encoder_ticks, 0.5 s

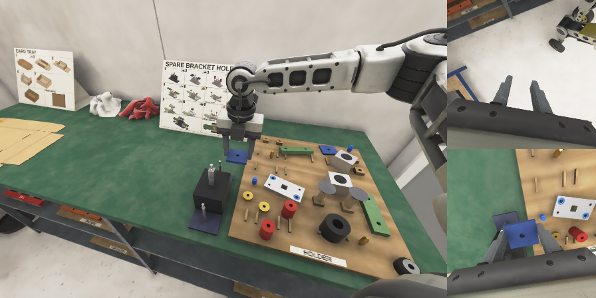R joints 105 44 -109 100 -81 81 87, 456 -197 926, 0 -1 -100, -55 -83 1, 58. L joints 86 100 -74 120 -84 100 -45, 291 435 978, 0 0 -100, -92 -40 0, 36. Torso joints 373. Base. Head -20 40. Camera 120 -29 1256, 72 -26 -65, -34 -94 0
3246,2543,810,3186,1132,2964,3042,58,3026,3180,1205,3416,1097,3186,1534,36,373,0,0,2048,1820,2505

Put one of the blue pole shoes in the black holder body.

3226,2447,829,3156,1137,2952,3127,47,3026,3181,1205,3416,1097,3186,1533,36,373,0,0,2048,1820,2505
